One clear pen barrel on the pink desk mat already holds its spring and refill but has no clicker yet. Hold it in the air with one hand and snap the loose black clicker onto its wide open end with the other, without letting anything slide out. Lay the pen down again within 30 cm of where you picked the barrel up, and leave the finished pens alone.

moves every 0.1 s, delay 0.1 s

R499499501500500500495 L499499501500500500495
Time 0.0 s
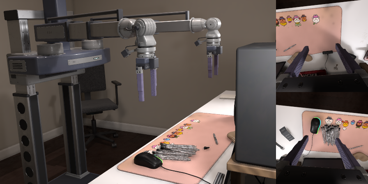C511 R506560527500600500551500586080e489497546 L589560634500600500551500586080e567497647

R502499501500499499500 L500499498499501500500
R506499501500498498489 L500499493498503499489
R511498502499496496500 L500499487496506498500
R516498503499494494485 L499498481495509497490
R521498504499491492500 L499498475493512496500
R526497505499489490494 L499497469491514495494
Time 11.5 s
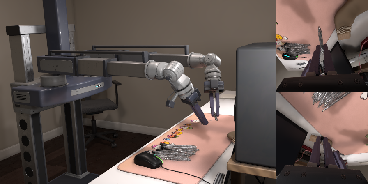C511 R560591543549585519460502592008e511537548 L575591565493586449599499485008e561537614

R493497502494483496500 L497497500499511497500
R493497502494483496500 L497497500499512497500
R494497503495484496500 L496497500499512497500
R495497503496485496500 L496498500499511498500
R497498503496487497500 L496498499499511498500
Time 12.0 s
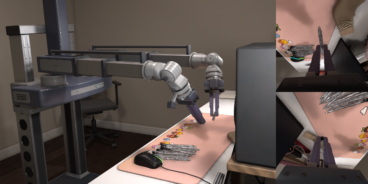C511 R557590543548584524439512579008e508537545 L574590565488585449595495470008e563537614

R498498503496489497500 L496498499498512497500
R498498503497491498500 L496498499498512497500
R499498504498493498500 L496498499498512497500
R500498504498494499500 L496498499499511498500
R501498505499496499500 L496498499499510498500
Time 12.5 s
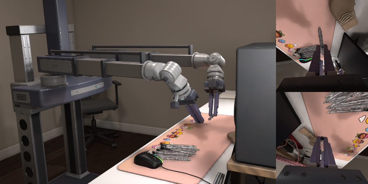C511 R556590545547584528426520564008e508537544 L572590564482584450586489450008e565537612

R501498504499498499500 L496498499499509498500
R501498504 L497498499499507498500
L498499499499505499500
hold
hold
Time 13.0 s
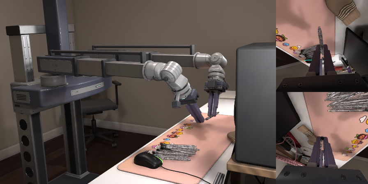C511 R557589546547584529424522561008e509537545 L571590564477584451578486439008e566537611

hold
R501499502
R503499502
R504499504
R504498504
R503498505
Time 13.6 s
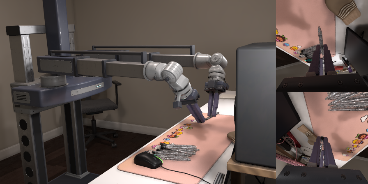C511 R558590547547584529424522561008e510537545 L571590564477584451578486439008e566537611

R503498505
R503499506499499501500
R503499506
R502499505
R501498504
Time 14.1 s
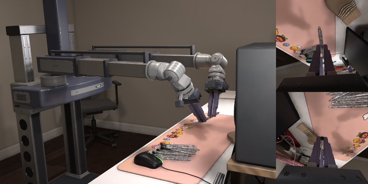C511 R560590549546584529423522560008e512537548 L571590564477584451578486439008e566537611

hold
hold
hold
R500498501
R501498502
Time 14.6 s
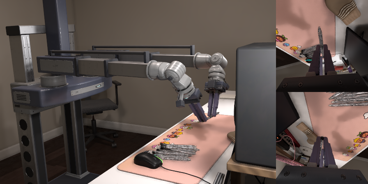C511 R560590550546584529423522560008e512537548 L571590564477584451578486439008e566537611

R502498503
R502498504
R502498504
R501498503
R501498503
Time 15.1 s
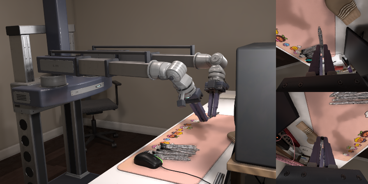C511 R561590551546584529423522560008e513537549 L571590564477584451578486439008e566537611

R501498503
R502498504
R502498504
hold
hold
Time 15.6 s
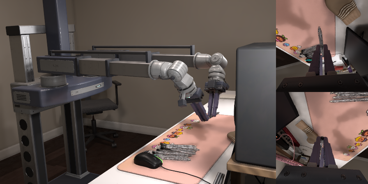C511 R562590552546584529423522560008e514537550 L571590564477584451578486439008e566537611

hold
R502498503
R504498506
R505498508 L499498501
R505498509
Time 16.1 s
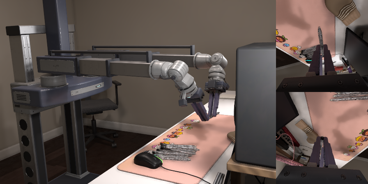C511 R563590553546584528423521560008e515537551 L572590564477585452578486439008e567537611

R506497510
R507497511
R507496511
R507496511
hold
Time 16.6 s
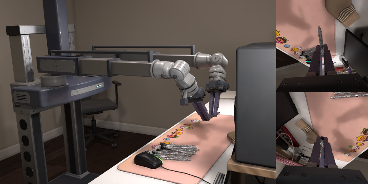C511 R564591555545585527423522560008e516537553 L573591565478585452578486439008e567537612

hold
R503496506
R500496503
R498496500
R497496498
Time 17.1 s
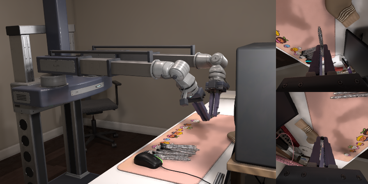C511 R564590554545585528423522560008e516537553 L572590565478585452578486439008e567537611

R497497498
R497497497
R497498497
R497498497
hold
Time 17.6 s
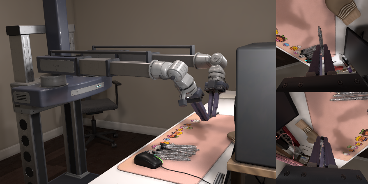C511 R563590553546584529423522560008e514537551 L571590564477584451578486439008e566537611

hold
hold
R500499500
R501499502499501500518
hold
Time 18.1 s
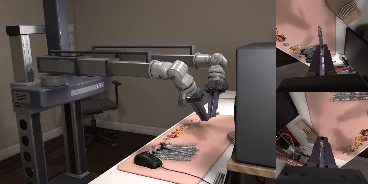C511 R563590553546584529423522560008e514537551 L571590563477584451578486439008e566537610

hold
L499498501500500500500
hold
hold
R499498500
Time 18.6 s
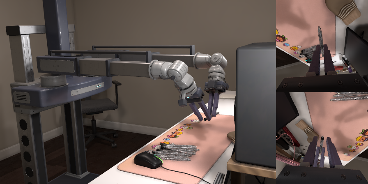C511 R563590553546584528423522560026e514537551 L571590564477584451578486439008e566537611

R497498498
R495498495
R492497491501501500500
R490496488503502500500
R488494486506504500500 L499498500501500501500
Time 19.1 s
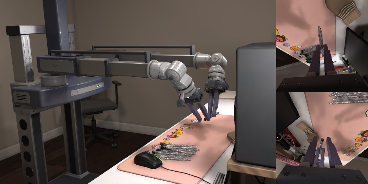C511 R561590550547584528424522561026e513537550 L571590564477584451578486439008e566537611

R487491485508506499500 L499499500502500502500
R488488484512508498500 L500500500504500505500
R489485486514510498500 L500500501505500506500
R492484489515511498500 L500500501505500506500
R494483492515511498500 L499499501504500505500
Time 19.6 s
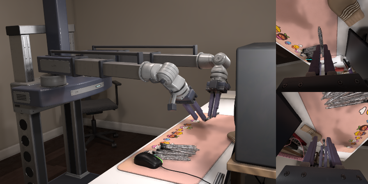C511 R556586544551578535431513571026e506537539 L571590564473585455579493439008e569537608

R496485495513509498500 L499498501503500503500
R497488497510507499500
R498492499505504499500
R499495500502502499500 L500498501500500500500
hold
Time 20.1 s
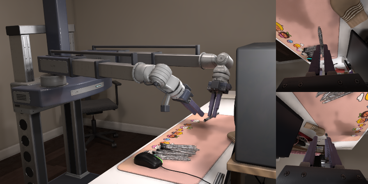C511 R554580541559569542442500582026e500537533 L571591564468586459579499438008e572537606

hold
L499498500
hold
hold
hold
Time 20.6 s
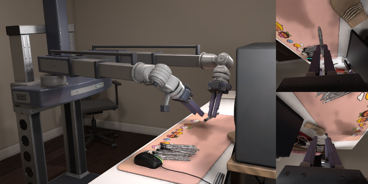C511 R554580541559569542442500582026e500537533 L571591563468585459579500438008e572537606

hold
R500500501 L500500501
R500505501e500506500 L500505501e501506500
R499512501e500514500 L499512501e501514500
R499521501e501520500 L499521501e500520499
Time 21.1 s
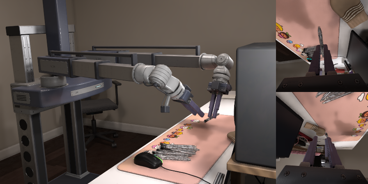C511 R554582541559569542442500582026e500538533 L571592563468586459579500438008e572538606

R499528501e502524501 L499528501e499524497
R500530501e503526501 L500530501e499526497
R500528501e502525500 L500529501e500525498
R499527501e501525500 L500528501e500525498
R499526501e501525500 L499527500e500525499
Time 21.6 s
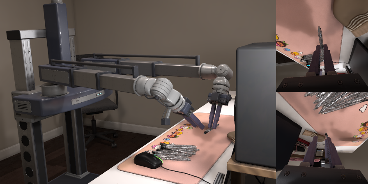C511 R554594541558570541442500582026e501549534 L571605564469586460579500438008e571549605

R499526500e501525499 L499527500e500525499
R500523500e500525498 L499524501e501525501
R500517500e498522498 L500518501e503522503
R499508501
hold
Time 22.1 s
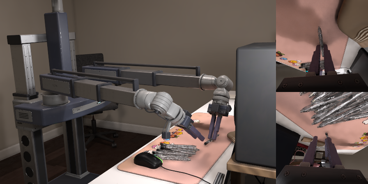C511 R554605541559569542442500582026e500561533 L571616564468586459579500438008e572561606

L499498501
hold
hold
hold
L500498501500500500520
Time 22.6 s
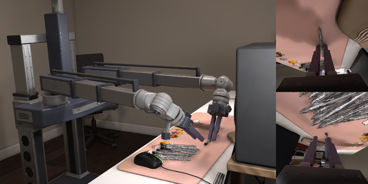C511 R554605541559569542442500582026e500562533 L571616564468586459579500438008e572562606

hold
hold
hold
hold
hold
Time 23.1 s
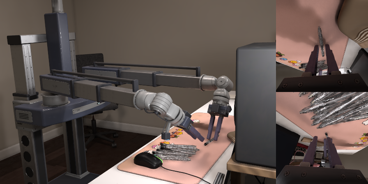C511 R554605541559569542442500582026e500562533 L571616564468586459579500438023e572562606

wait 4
R500496501 L499496500
R500490501e501492499 L499490500e501492499
R500482501e500484499 L499482500e501484500
R499474501e499478499 L499474501e502478501
R499468501e498475498 L499468501e503475503
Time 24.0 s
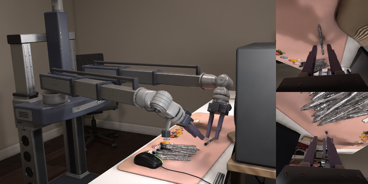C511 R554603541559569542442500582026e500559533 L571613563468586459579500438028e572559606

R499467500e498475498 L500467501e503475503
R500468500e499475498 L500467501e503475502
R500469501e500475499 L500468501e502475501
R500470501e500475500 L499469501e501475500
R499470501e500475500 L499469501e501475500
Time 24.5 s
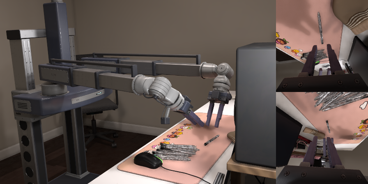C511 R554589541560568542442500582026e499546533 L571600564467585458579500438028e572546606

R499470501e500475499 L499469501e501475500
R499471501e500475500 L500470501e501475499
R500475501e502475501 L500474501e500475497
R500483501e503481501 L500482500e499481497
L499491500
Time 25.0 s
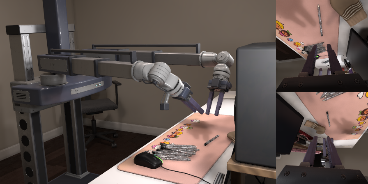C511 R554577541560568542442500582026e500534533 L571588564468585458579500438028e572534606

hold
hold
hold
hold
hold
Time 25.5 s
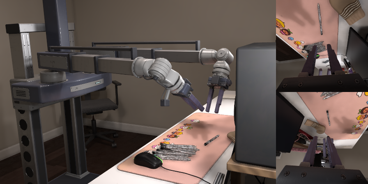C511 R554575541559569542442500582026e500532533 L571586563468586459579500438028e572532606

hold
hold
hold
hold
hold
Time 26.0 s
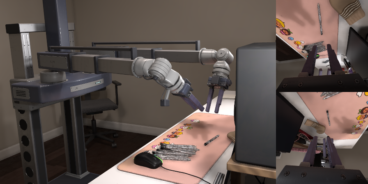C511 R554575541559569542442500582026e500532533 L571586563468586459579500438028e572532606

done
